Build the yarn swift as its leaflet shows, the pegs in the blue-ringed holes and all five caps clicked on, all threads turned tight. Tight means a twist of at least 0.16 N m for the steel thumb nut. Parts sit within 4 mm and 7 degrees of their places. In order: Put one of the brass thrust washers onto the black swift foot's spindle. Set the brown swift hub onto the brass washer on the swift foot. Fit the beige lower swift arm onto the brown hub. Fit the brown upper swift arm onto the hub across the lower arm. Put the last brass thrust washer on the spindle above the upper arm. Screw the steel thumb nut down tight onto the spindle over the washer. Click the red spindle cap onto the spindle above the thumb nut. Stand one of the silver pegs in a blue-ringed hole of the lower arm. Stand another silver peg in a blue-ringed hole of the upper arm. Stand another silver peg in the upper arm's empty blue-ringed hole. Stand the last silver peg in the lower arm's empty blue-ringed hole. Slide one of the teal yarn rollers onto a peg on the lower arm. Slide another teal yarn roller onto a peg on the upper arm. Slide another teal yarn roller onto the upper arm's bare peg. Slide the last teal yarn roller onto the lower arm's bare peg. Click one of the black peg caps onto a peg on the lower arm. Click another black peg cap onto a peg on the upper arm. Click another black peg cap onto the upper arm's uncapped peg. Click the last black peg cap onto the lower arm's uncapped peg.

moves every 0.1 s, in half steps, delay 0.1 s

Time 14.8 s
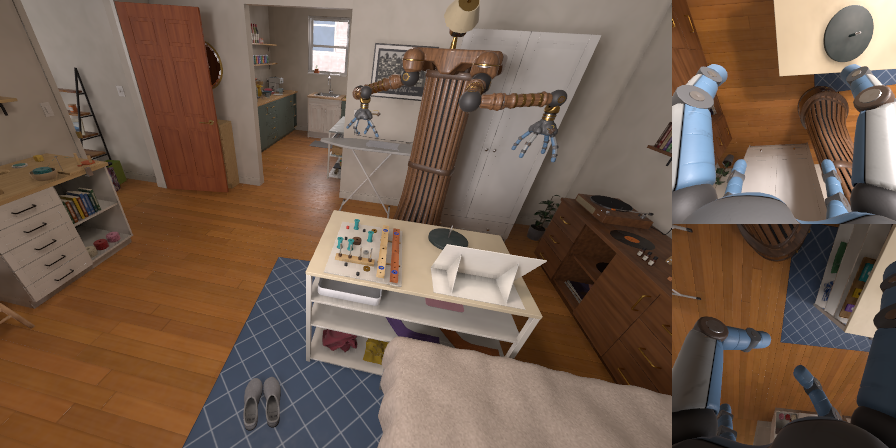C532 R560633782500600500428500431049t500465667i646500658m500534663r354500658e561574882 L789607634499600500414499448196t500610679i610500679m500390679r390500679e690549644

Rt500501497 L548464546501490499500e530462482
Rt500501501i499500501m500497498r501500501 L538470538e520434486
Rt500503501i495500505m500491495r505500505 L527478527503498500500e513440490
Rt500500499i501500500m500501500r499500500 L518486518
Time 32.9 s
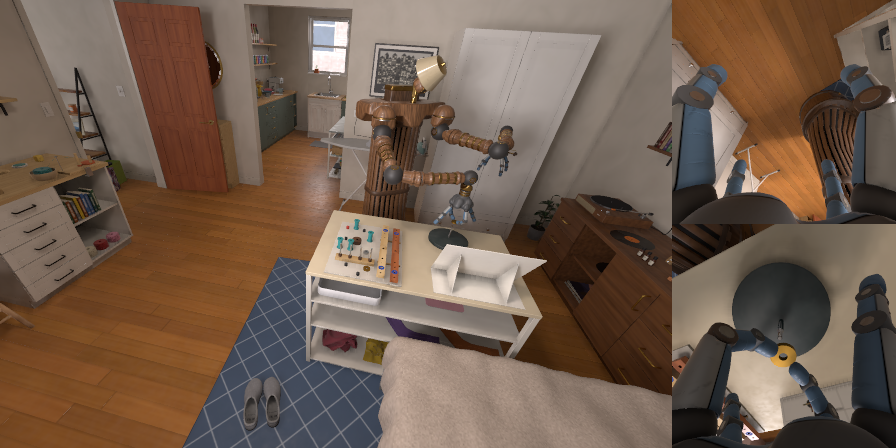C532 R694711605500600500520500402029t500475662i629500671m500524662r370500670e592649609 L816680758500600500505500400196t500610679i610500679m500390679r390500679e762622665

hold
hold
hold
hold
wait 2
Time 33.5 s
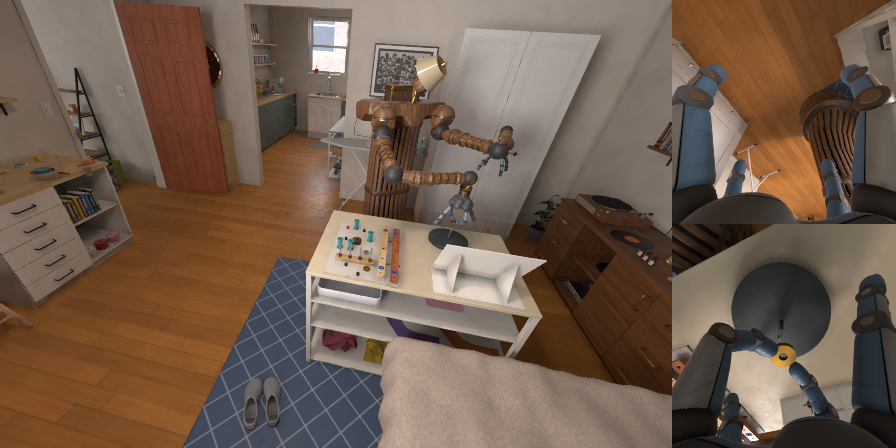C532 R694712605500600500520500402029t500475662i629500671m500524662r370500670e592648608 L816680758500600500505500400196t500610679i610500679m500390679r390500679e762622665

R500504494
hold
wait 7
R501514507503500500500
R503526517
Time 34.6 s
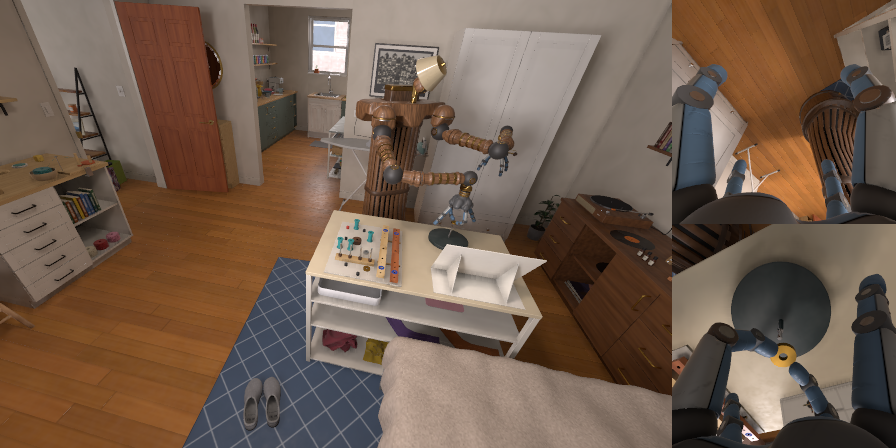C532 R694712605500600500519500402029t500475662i629500671m500524662r370500670e592648609 L816680758500600500505500400196t500610679i610500679m500390679r390500679e762622665

R503530514503500500500
R500526506
R499522499
R501518496
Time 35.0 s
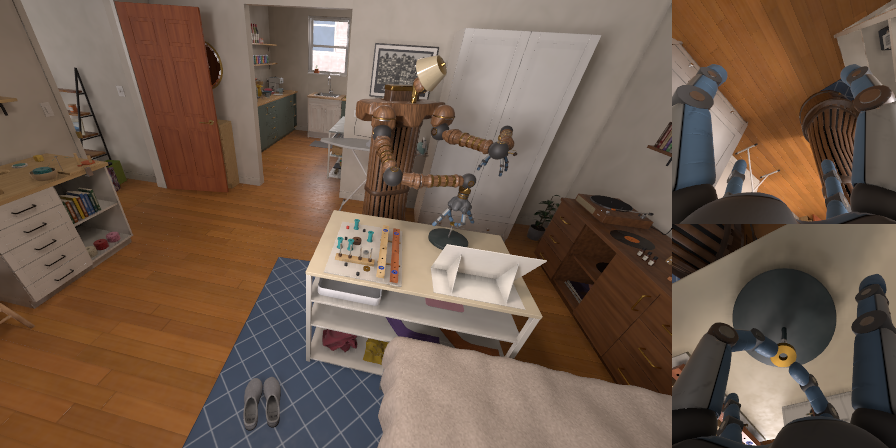C532 R694717608500600502519502402029t500475662i629500671m500524662r370500670e592652610 L816680758500600500505500400196t500610679i610500679m500390679r390500679e762622665

R501518496
R500522497
R500526497
R501530496
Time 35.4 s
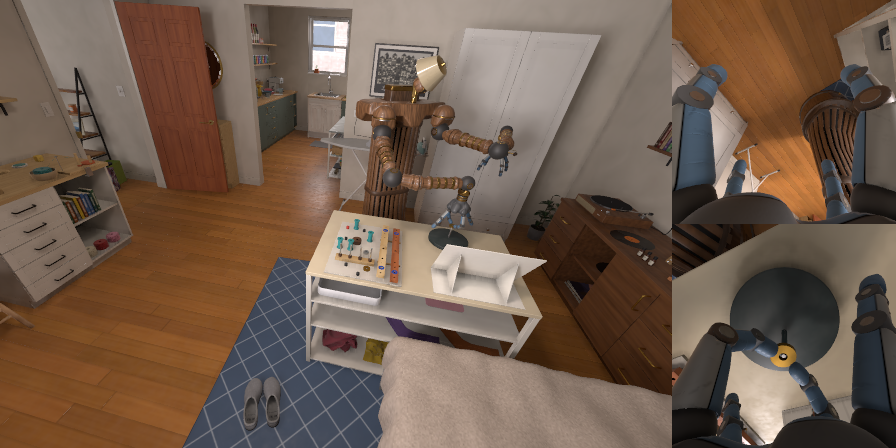C532 R694721608500600502519502402029t500475662i629500671m500524662r370500670e592654610 L816680758500600500505500400196t500610679i610500679m500390679r390500679e762622665

R501528496e486500500
R500524497e484498498
R500524497e483500500
R500528497
